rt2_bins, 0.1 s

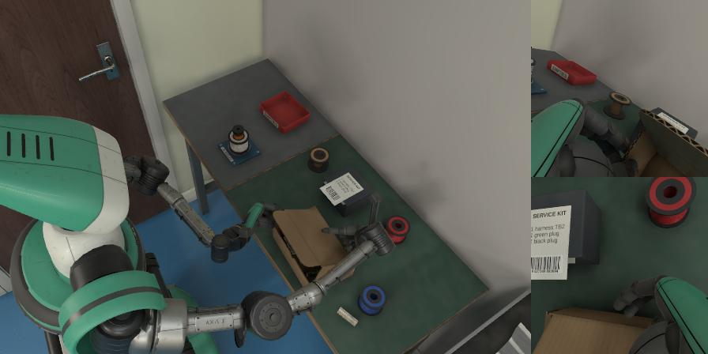R 629 -125 102, -47 67 -57, 73 -6 -68, 70, tips 15 4 125, 24 89 125, 6 89 125, -10 40 66, -22 39 60. L 523 -16 99, 85 -28 -44, -40 -89 -21, 0, tips 20 -39 124, 25 -56 127, 7 -50 125, -10 -43 56, -22 -42 51. Base. Camera 154 -591 1235, 28 52 -81, 89 -46 1

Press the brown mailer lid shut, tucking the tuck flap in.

0 127 131 127 128 129 127 69 128 128 128 128 128 128 128 128 128 128 128 128 128 128 128 128 128 128 128 128 128 255 128 128 128 128 128 128 128 128 128 128 128 128 128 128 128 128 128 128
